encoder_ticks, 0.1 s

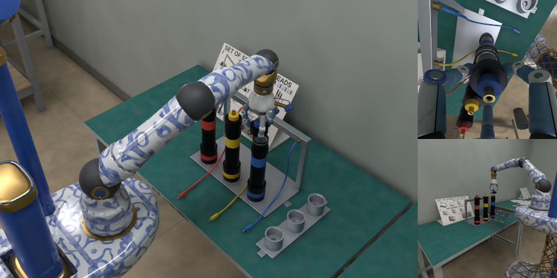R joints 34 47 48 72 -34 76 -155, 608 -71 1064, -1 0 -100, -98 20 1, 52, tips 0 -32 146, 30 18 146, -30 18 146. Torso joints 597. Base. Camera -321 -867 2132, 49 55 -68, 74 -67 0
2432,2583,2595,2867,1658,2912,282,52,0,-32,146,30,18,146,-30,18,146,597,0,0,2048

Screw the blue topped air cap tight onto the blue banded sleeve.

2431,2589,2595,2860,1650,2911,260,37,0,-7,136,-4,0,129,4,0,128,597,0,0,2048
